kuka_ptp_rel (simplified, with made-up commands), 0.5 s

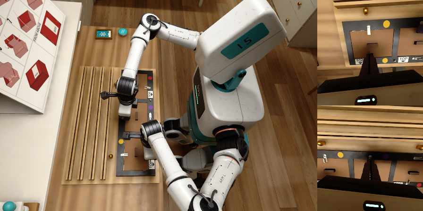R joints 105 8 -98 88 -75 85 84, 431 19 40, 0 0 -100, -11 -99 0, 3. L joints 132 47 -124 128 -69 73 76, 342 192 40, 1 0 -100, 10 -99 0, 3. Torso joints 215. Base. Camera 400 493 1018, -10 -48 -87, -99 3 10

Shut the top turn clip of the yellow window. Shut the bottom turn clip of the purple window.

R: PTP_REL {A1 0.60, A2 0.89, A3 0.96, A4 0.71, A5 0.05, A6 0.83, A7 -4.87}
R: GRIP(13.0)
L: PTP_REL {A1 0.25, A2 -0.10, A3 1.91, A4 0.00, A5 0.99, A6 1.57, A7 -6.31}
L: GRIP(15.9)
